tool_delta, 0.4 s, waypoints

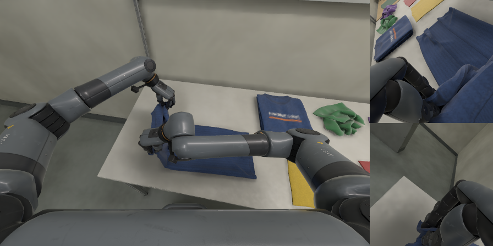R -131 518 231, -9 100 3, -98 -9 18, 2, tips 14 32 123, 24 49 124, 6 52 126, -13 48 121. L -96 522 466, -9 100 1, -98 -9 15, 0, tips 15 -40 123, 24 -53 125, 6 -55 125, -13 -47 121. Base. Head 0 55. Camera 1506, 0 82 57, 100 0 0

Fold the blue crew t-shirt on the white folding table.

R498468474498500500498t509543477i498476486m500484491r500499500 L499466475497500500500t509460477i498526487m500514493r499500500 B500500500
